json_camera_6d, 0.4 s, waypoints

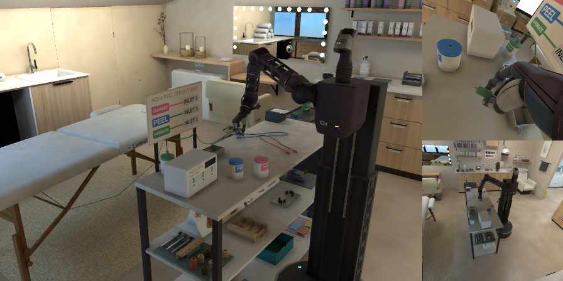R 159 -39 2050, 14 98 15, -91 19 -38, 5, tips 13 29 104, 20 51 105, 1 43 105, -8 36 47, -18 35 42. Base. Camera 1713, 0 -94 -35
{"arm": {"position": [0.159, -0.039, 2.050], "rotation": [0.399, 0.082, -0.913, -0.905, 0.193, -0.378], "gripper": 0.005, "thumb": [0.013, 0.029, 0.104], "index": [0.020, 0.051, 0.105], "middle": [0.001, 0.043, 0.105], "ring": [-0.008, 0.036, 0.047], "little": [-0.018, 0.035, 0.042]}, "base": [0.000, 0.000, 0.000]}

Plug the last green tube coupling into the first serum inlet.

{"arm": {"position": [0.153, -0.100, 2.001], "rotation": [0.749, -0.055, -0.660, -0.629, 0.253, -0.735], "gripper": 0.000, "thumb": [0.015, 0.048, 0.097], "index": [0.019, 0.041, 0.101], "middle": [0.004, 0.033, 0.100], "ring": [-0.008, 0.036, 0.047], "little": [-0.018, 0.034, 0.043]}, "base": [0.000, 0.000, 0.000]}
